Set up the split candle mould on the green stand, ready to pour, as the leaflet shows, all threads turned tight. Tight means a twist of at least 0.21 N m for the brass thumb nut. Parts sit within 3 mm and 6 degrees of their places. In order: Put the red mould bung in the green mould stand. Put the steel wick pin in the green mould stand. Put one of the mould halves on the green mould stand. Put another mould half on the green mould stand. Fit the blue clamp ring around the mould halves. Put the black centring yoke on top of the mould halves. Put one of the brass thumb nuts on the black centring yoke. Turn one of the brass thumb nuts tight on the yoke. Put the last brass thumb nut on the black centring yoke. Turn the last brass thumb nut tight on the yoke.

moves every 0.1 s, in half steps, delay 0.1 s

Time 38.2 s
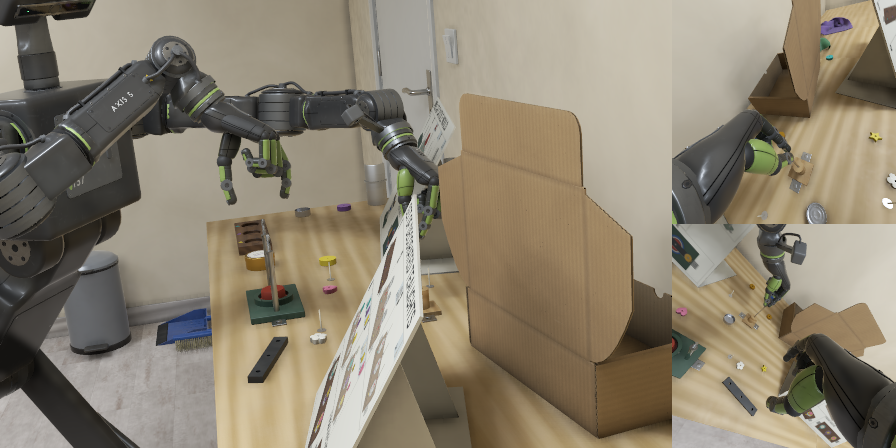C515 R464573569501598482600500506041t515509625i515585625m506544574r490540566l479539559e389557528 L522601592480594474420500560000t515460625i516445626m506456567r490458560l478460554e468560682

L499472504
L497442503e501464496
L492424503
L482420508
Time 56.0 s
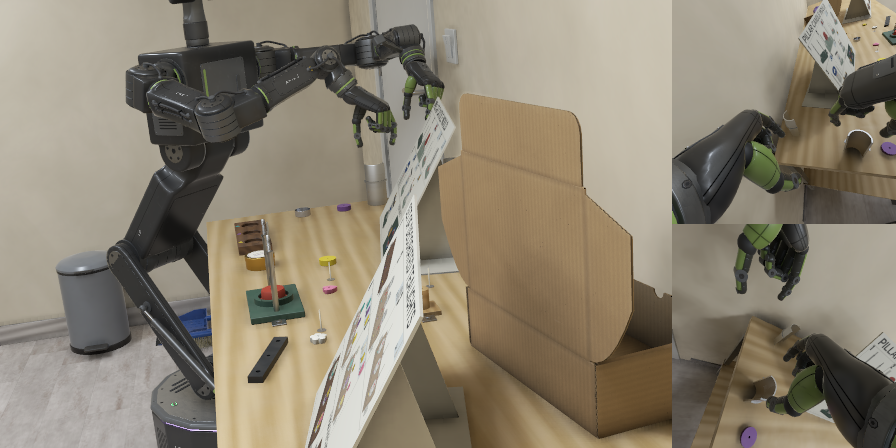C515 R515596783500600499599500484041t515509625i515585625m506544574r490540566l479539559e427568750 L542587806476595481440501580041t515492624i515415625m507456574r490460566l478461560e521553908

R497498500
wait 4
R497496497
R495496496
hold
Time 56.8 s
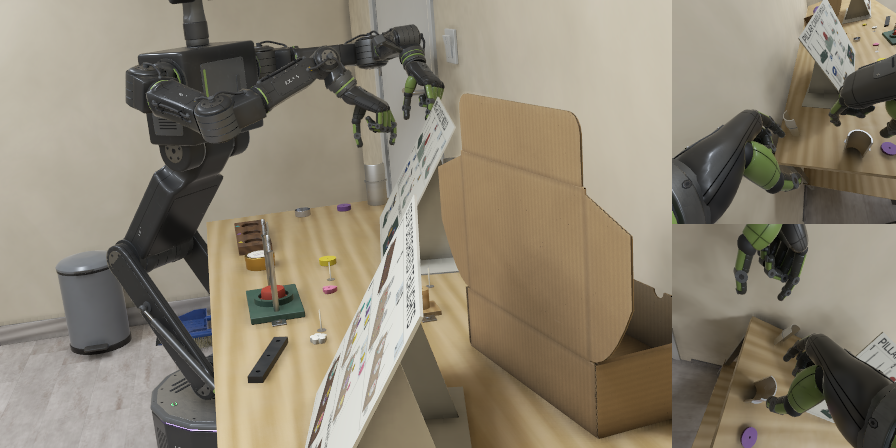C515 R515596783500600500599500485041t515509625i515585625m506544574r490540566l479539559e427569750 L542587806476595481440501580041t515492624i515415625m507456574r490460566l478461560e521553908

hold
hold
R490514496500508500500
R483532493500516500500
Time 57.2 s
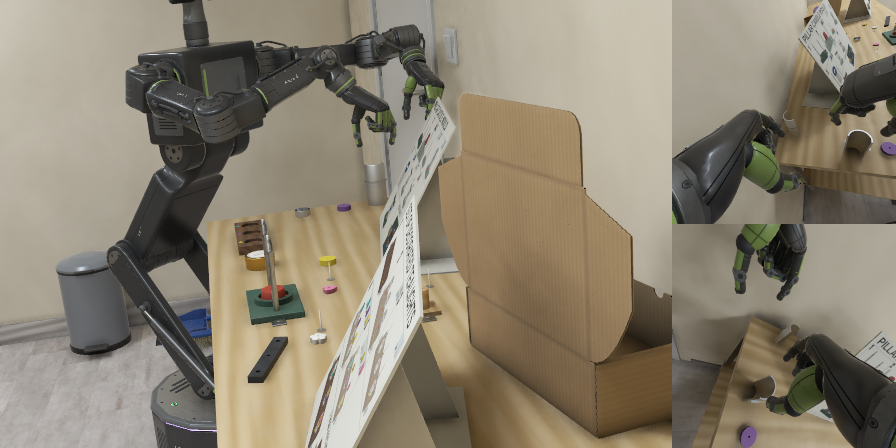C515 R515596783500600500599500484041t515509625i515585625m506544574r490540566l479539559e427569750 L542587806476595481440501580041t515492624i515415625m507456574r490460566l478461560e521553908

R484544494500514500500
R491548498
R494544500500502500500
R497530500
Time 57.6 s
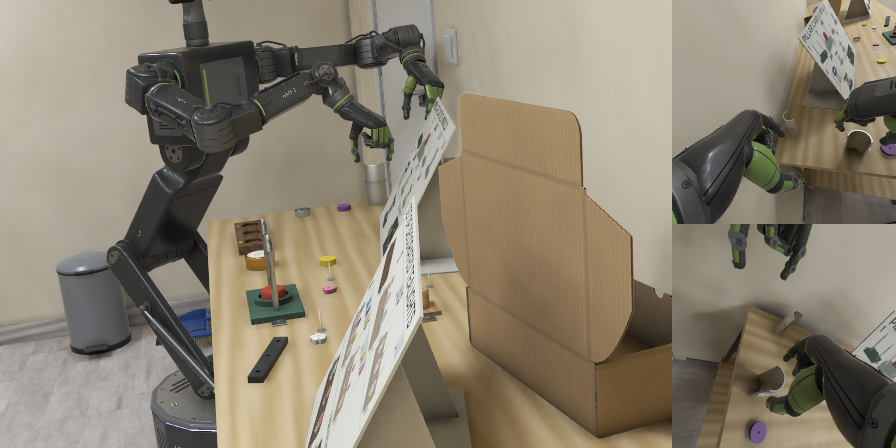C515 R512606782500600500597500476041t515509625i515585625m506544574r490540566l479539559e424574749 L542587806476595481440501580041t515492624i515415625m507456574r490460566l478461560e521553908

R497514500
hold
hold
Rt500505500i500494500
hold
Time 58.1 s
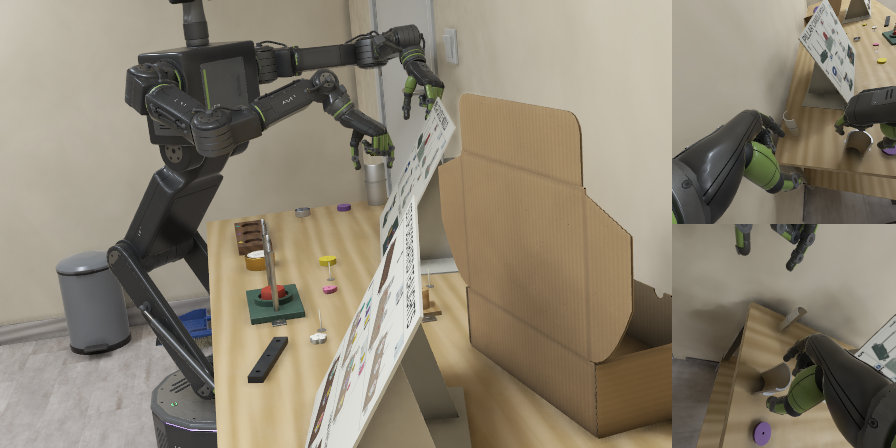C515 R512609782500600500597500476041t515509625i515585625m506544574r490540566l479539559e424576750 L542587806476595481440501580041t515492624i515415625m507456574r490460566l478461560e521553908

Ri500495500
Rt500503500i500495500
Rt500503500i500495500
Rt500503500i500495500
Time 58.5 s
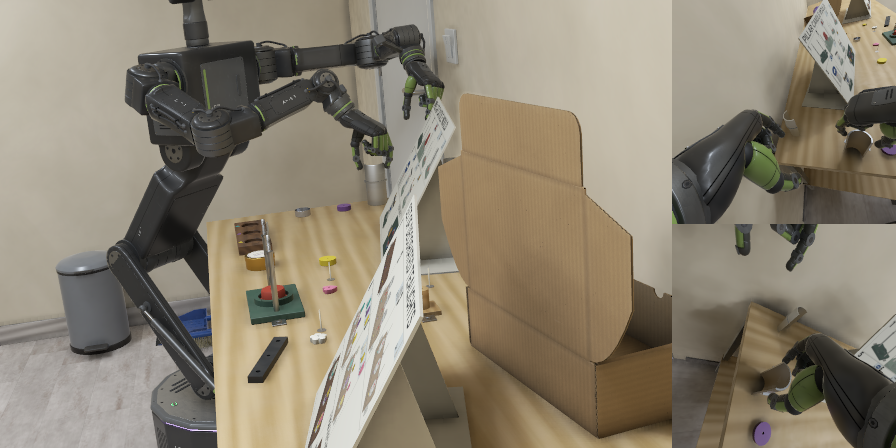C515 R512609782500600500597500476033t515513625i515579625m506544574r490540566l479539559e424576750 L542587806476595481440501580041t515492624i515415625m507456574r490460566l478461560e521553908

Rt500504500i500496500
Rt500500499i499500500
Rt500506499i500495499m500500499r500500499
Rt501511498i501489498m500500497r500500497l500501498
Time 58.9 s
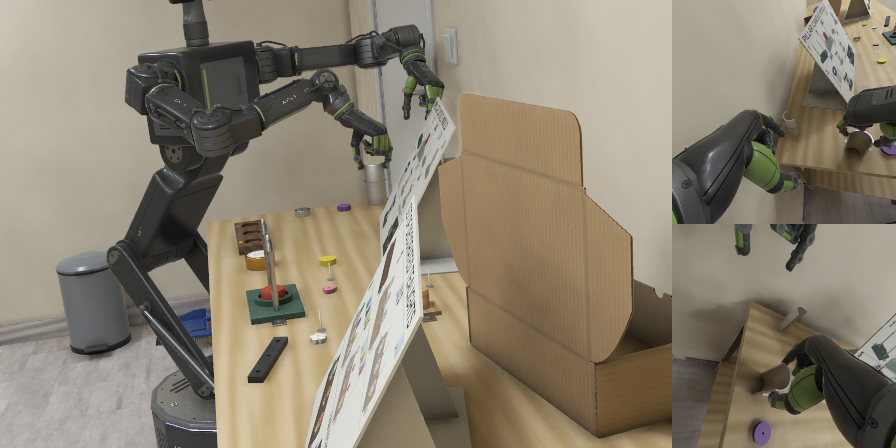C515 R512609782500600500597500476030t515515624i515576625m506544574r490540566l479539559e424576750 L542587806476595481440501580041t515492624i515415625m507456574r490460566l478461560e521553908

Rt501514498i502486497l501500497
Rm500500497r500500497l501500497
Rt501514498i502486498m500500497r500500497l501501498
Ri501486498m500500497r500500497l500500498
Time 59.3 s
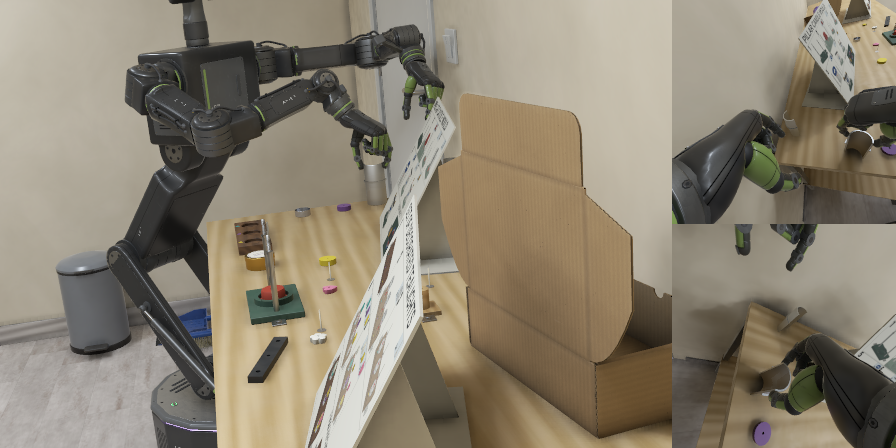C515 R512609782500600500597500476027t515517624i515574625m506544571r490540562l479539556e424576750 L542587806476595481440501580041t515492624i515415625m507456574r490460566l478461560e521553908

Rm500500497r500500497l500500498
R497494500m500500497r500500497l500500498
R497476500
R497450500t501515498m500500497r500501498l500501498 L498498496
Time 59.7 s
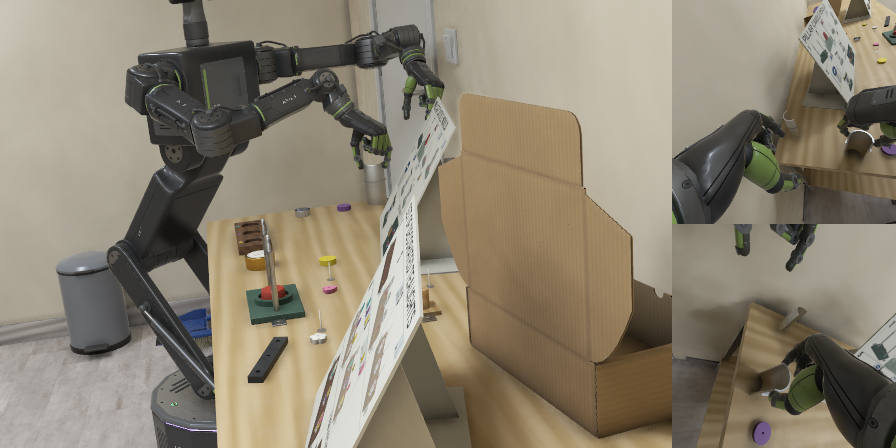C515 R512608782500600500597500476027t515517624i515574625m506544567r490540559l479540553e424576750 L542587806476595481440501580041t515492624i515415625m507456574r490460566l478461560e521553908

R490424496498504499500 L507504474505496494500
R480408493500506500500e506448490 L521510446509492487500
R468398485500508500500t500514498m500501498r499501499l500501499 L531518416513490482500
R458398479500508500500 L540524397517488480500
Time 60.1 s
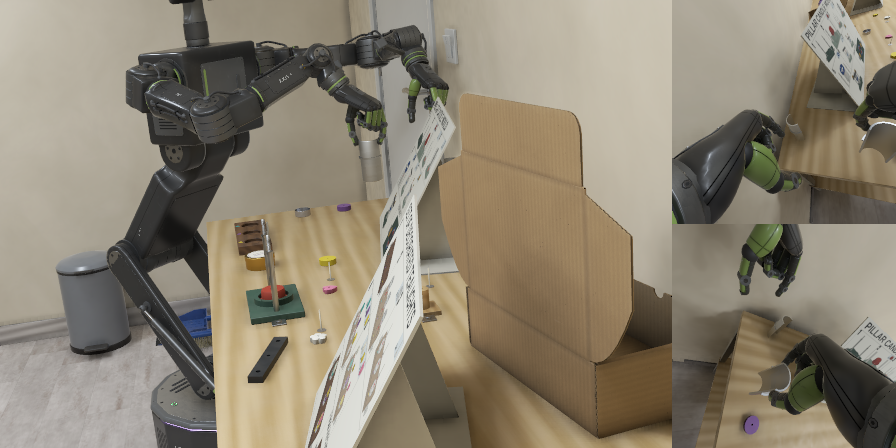C515 R510591781500600500596500472027t515517624i515574625m506544564r491541557l479541552e425569748 L547589798482597485437501578041t515492624i515415625m507456574r490460566l478461560e521552901

R450402478502508501500 L542524395517488480500
R449404479500508500500r500501499 L539522404516488479500
R454414483500506500500 L528516429513490482500
R461428487500506500500 L517510454509492487500
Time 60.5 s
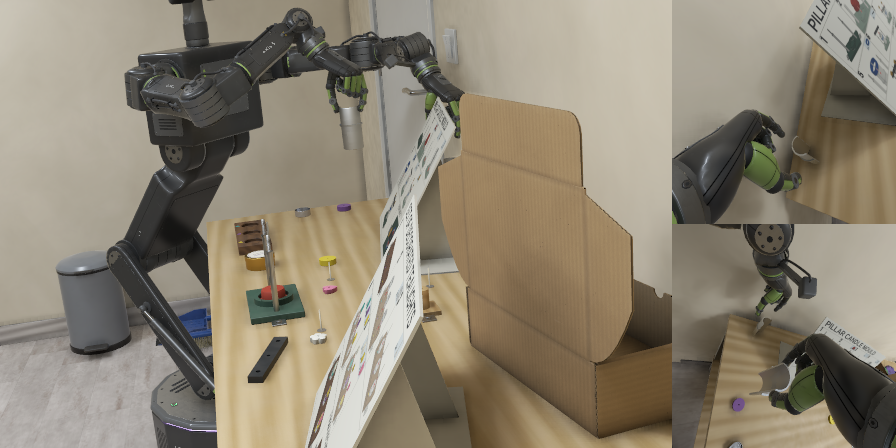C515 R500570776501600500594499467027t515517624i515574625m506545563r490542556l478541551e422558744 L556595776496600497431499573041t515492624i515415625m507456574r490460566l478461560e517551871

R471446491499504502500 L510504480
R481464494500504503500 L504500495
R491480498
R496492502
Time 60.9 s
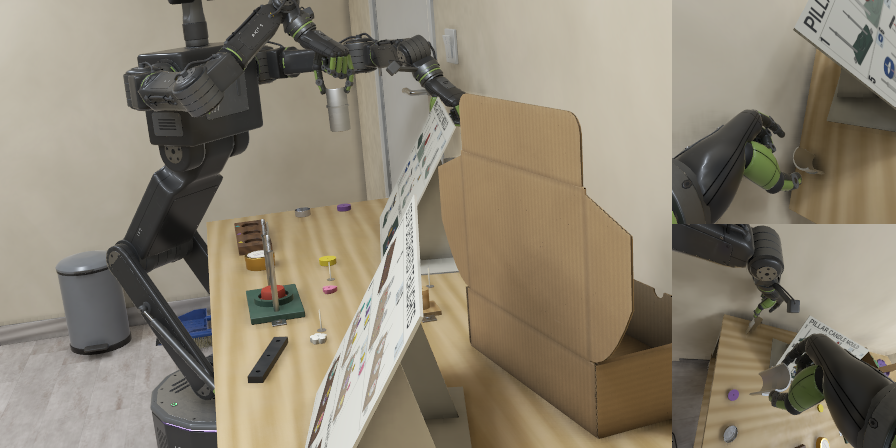C515 R494560773500600500593500463027t515517624i515574625m506545563r490542556l478541551e420552743 L558596772500600500429500571041t515492624i515415625m507456574r490460566l478461560e512551861

hold
hold
hold
R499498502
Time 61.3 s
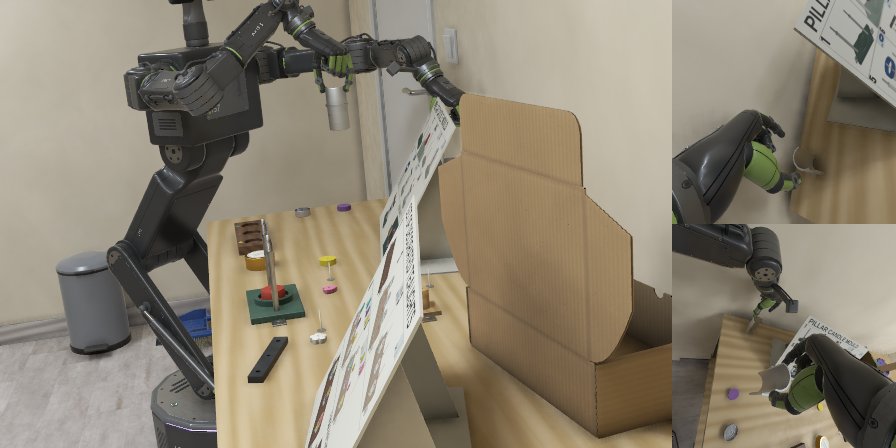C515 R494560773500600500593500463027t515517624i515574625m506545563r490542556l478541551e420551743 L558596772500600500429500571041t515492624i515415625m507456574r490460566l478461560e512551861

hold
R500498503 L499496504
hold
R500498503
L497498503
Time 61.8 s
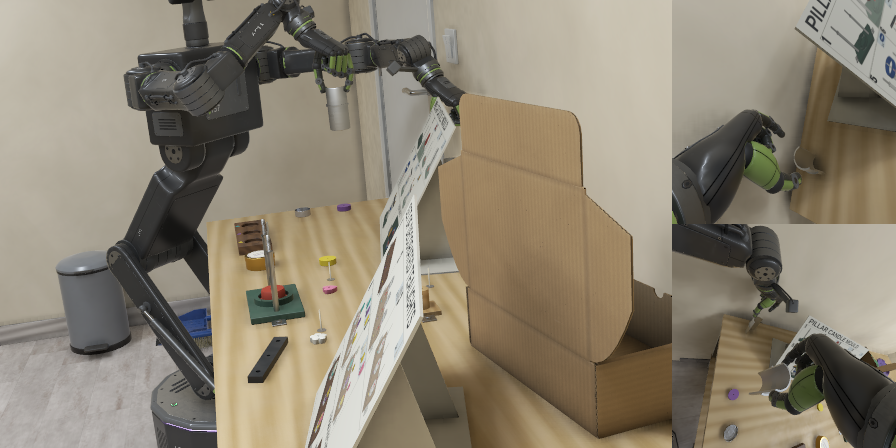C515 R494560773500600500593500463027t515517624i515574625m506545563r490542556l478541551e420551743 L559596772500600500429500571041t515492624i515415625m507456574r490460566l478461560e512551861

hold
L497500503
L496516502500496500500
L494534500500494500500e495510493
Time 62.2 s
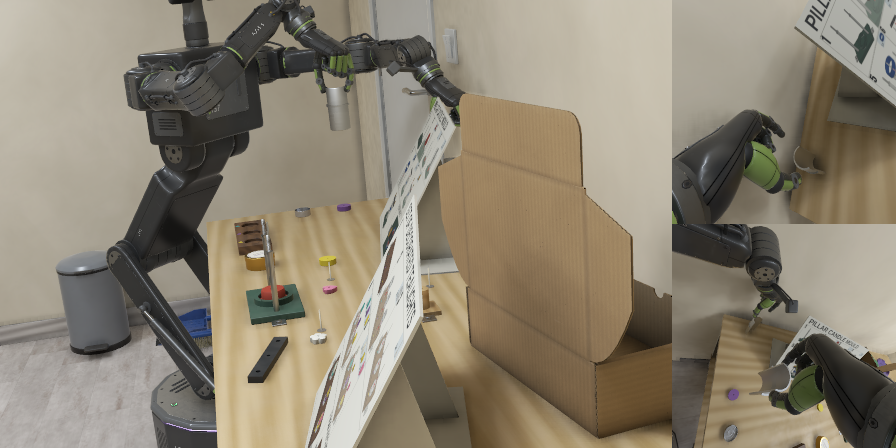C515 R494560773500600500593500463027t515517624i515574625m506545563r490542556l478541551e420551743 L559597772500600500429500570041t515492624i515415625m507456574r490460566l478461560e512551861

L493546499500496500500
L496550502500496500500
L497544503
L499528502500500500500
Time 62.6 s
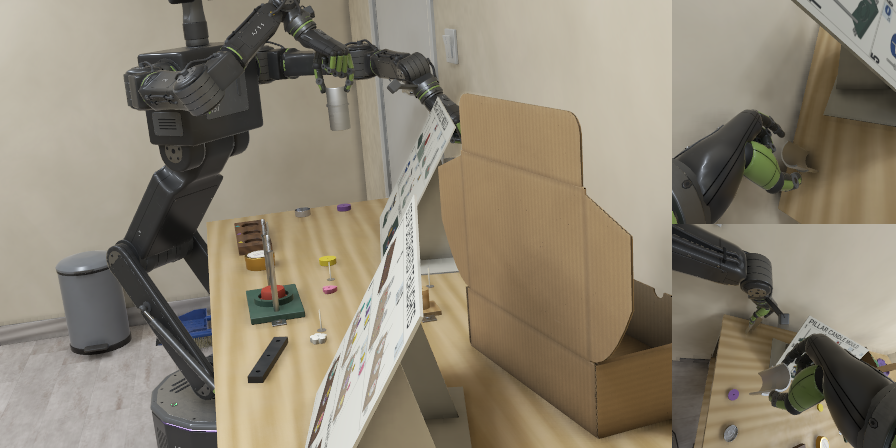C515 R495560773500600500593500463027t515517624i515574625m506545563r490542556l478541551e420551743 L558607772500600500427500568041t515492624i515415625m507456574r490460566l478461560e512555861

L497514503
hold
hold
Lt500494500i500505500
hold
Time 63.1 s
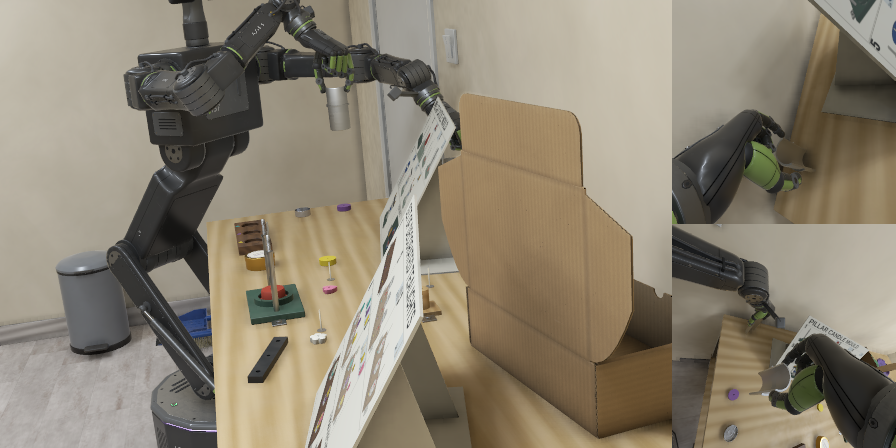C515 R494560773500600500593500463027t515517624i515574625m506545563r490542556l478541551e420551743 L558610772500600500427500568041t515492624i515415625m507456574r490460566l478461560e512557860

Li500505500
Lt500496500i500505500
Li500505500
Lt500497500i500505500
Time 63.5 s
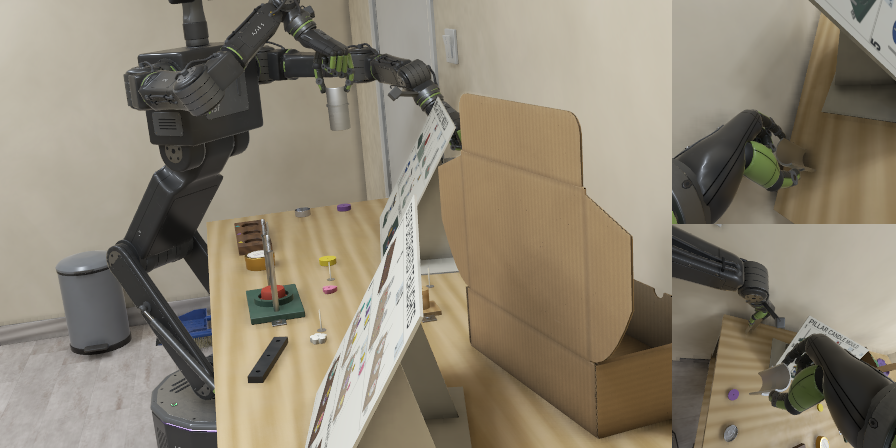C515 R495560773500600500593500463027t515517624i515574625m506545563r490542556l478541551e420551743 L558610772500600500427500568032t515486624i516421625m507456574r490460566l478461560e512557860

Lt500497500i500505500
Lt500499500i500501500
Lt500494499i500506499m500500499r500500499l501500499
Lt501488498i501511498m500500497r500500497l501500497
Lt501486498i501514497
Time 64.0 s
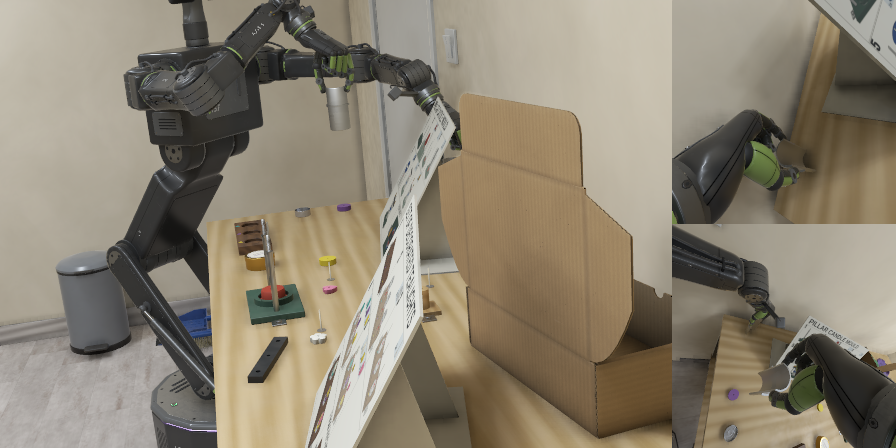C515 R494560773500600500593500463027t515517624i515574625m506545563r490542556l478541551e420551743 L558610772500600500427500568029t515484624i515424625m507456574r490460566l479461559e512557860

Lm500500497r500500497l501500497
Lt501485498i502515498m500500497r500500497l501499497
Lm500500497
Lm500500497r500500497l500500498
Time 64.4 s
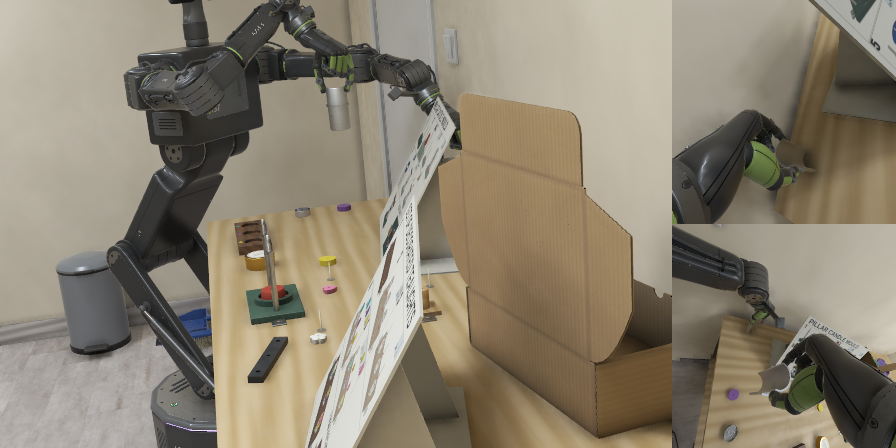C515 R494560773500600500593500463027t515517624i515574625m506545563r490542556l478541551e420551743 L558610772500600500427500568027t515482624i515425625m507456569r490460561l479460555e512557860

R498496499 L499494502i501515497m500500497r500499497l500500498
R499486477 L499474502
R500474452 L495450503500498500500m500500497r500499498l500499498
R498462424e477478487 L483426507500490500500
